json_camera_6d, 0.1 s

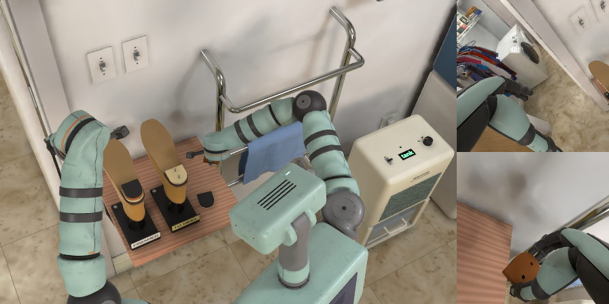R -54 8 1793, -7 59 80, 2 -80 59, 48, tips 13 9 105, 18 69 105, 3 69 105. L -310 21 1113, -4 61 80, 73 56 -39, 81, tips 13 10 103, 18 -89 104, 3 -90 105. Base. Camera 1559, 4 -61 -79
{"right": {"position": [-0.054, 0.008, 1.793], "rotation": [-0.997, -0.060, -0.040, 0.024, -0.805, 0.593], "gripper": 0.048, "thumb": [0.013, 0.009, 0.105], "index": [0.018, 0.069, 0.105], "middle": [0.003, 0.069, 0.105]}, "left": {"position": [-0.310, 0.021, 1.113], "rotation": [0.684, -0.564, 0.463, 0.729, 0.561, -0.392], "gripper": 0.081, "thumb": [0.013, 0.010, 0.103], "index": [0.018, -0.089, 0.104], "middle": [0.003, -0.090, 0.105]}, "base": [0.000, 0.000, 0.000]}

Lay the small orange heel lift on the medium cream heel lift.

{"right": {"position": [-0.053, 0.003, 1.777], "rotation": [-0.982, -0.183, 0.055, 0.180, -0.788, 0.588], "gripper": 0.033, "thumb": [0.014, 0.025, 0.102], "index": [0.018, 0.060, 0.104], "middle": [0.003, 0.063, 0.104]}, "left": {"position": [-0.310, 0.021, 1.113], "rotation": [0.684, -0.564, 0.462, 0.729, 0.561, -0.392], "gripper": 0.081, "thumb": [0.013, 0.010, 0.103], "index": [0.018, -0.089, 0.104], "middle": [0.003, -0.090, 0.105]}, "base": [0.000, 0.000, 0.000]}
